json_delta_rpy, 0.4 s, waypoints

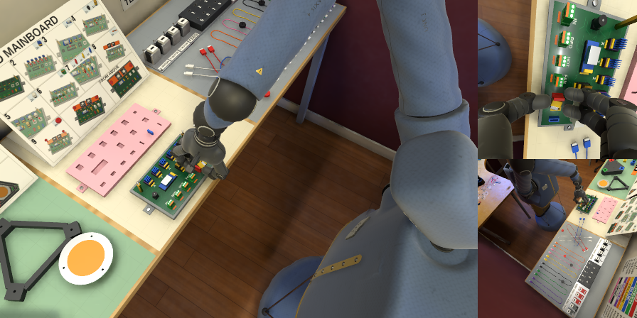R 579 -3 765, 20 1 -98, 97 11 20, 19, tips 0 -22 158, 15 20 160, -15 20 160. Base. Camera 233 352 1618, 27 -44 -85, -83 -56 3

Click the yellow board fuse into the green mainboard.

{"arm": {"position": {"x": -0.5, "y": -0.1, "z": -0.5}, "rotation": {"roll": -0.5, "pitch": -0.4, "yaw": 0.0}, "grip": 0.07, "thumb": {"thumb_x": 0.0, "thumb_y": 5.2, "thumb_z": -1.4}, "index": {"index_x": 0.0, "index_y": -4.4, "index_z": -1.0}, "middle": {"middle_x": 0.0, "middle_y": -3.9, "middle_z": 0.0}}}
